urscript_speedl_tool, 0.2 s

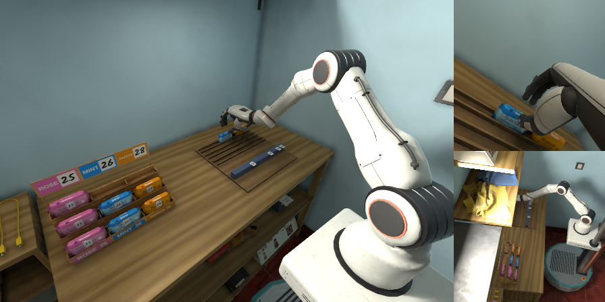R 24 575 1015, -33 86 38, -58 -50 64, 34, tips 21 39 177, 34 94 178, 9 94 178, -14 57 94, -30 56 84. Base. Camera 1493, 2 59 81, 100 -4 0

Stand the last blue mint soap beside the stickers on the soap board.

speedl(in_tool([0.005, -0.001, -0.001, 0.00, 0.00, 0.00]), a=5)
rq_move(190)
set_thumb([0.000, 0.000, 0.000])
set_index([0.000, 0.000, 0.000])
set_middle([0.000, 0.000, 0.000])
set_ring([0.000, 0.000, 0.000])
set_little([0.000, 0.000, 0.000])
set_base([0.000, 0.000, 0.00])
